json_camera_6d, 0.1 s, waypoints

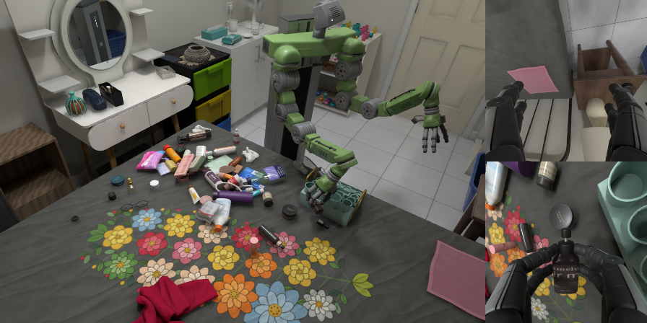R 320 181 1436, -42 74 52, 80 3 60, 18, tips 19 -17 146, 18 17 146, -18 25 146, -18 -27 146. L 890 -76 1455, 25 94 22, 75 -34 57, 126, tips 18 74 147, 18 -74 147, -18 -74 147, -18 74 147. Base. Camera 1163, 3 -79 -62
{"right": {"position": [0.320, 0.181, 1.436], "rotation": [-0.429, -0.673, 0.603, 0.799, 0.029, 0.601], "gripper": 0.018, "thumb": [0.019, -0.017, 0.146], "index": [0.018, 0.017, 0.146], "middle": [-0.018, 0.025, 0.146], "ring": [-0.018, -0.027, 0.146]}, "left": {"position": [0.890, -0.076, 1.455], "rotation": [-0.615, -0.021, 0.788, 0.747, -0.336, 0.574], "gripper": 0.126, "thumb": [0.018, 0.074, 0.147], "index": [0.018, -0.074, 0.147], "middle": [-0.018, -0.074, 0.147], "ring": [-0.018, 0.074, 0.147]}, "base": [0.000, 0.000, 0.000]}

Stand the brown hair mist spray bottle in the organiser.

{"right": {"position": [0.348, 0.136, 1.448], "rotation": [-0.664, -0.710, 0.234, 0.395, -0.067, 0.916], "gripper": 0.004, "thumb": [0.019, -0.002, 0.140], "index": [0.018, -0.004, 0.136], "middle": [-0.018, 0.003, 0.139], "ring": [-0.018, -0.005, 0.139]}, "left": {"position": [0.890, -0.076, 1.455], "rotation": [-0.615, -0.021, 0.788, 0.747, -0.335, 0.574], "gripper": 0.126, "thumb": [0.018, 0.074, 0.147], "index": [0.018, -0.074, 0.147], "middle": [-0.018, -0.074, 0.147], "ring": [-0.018, 0.074, 0.147]}, "base": [0.000, 0.000, 0.001]}
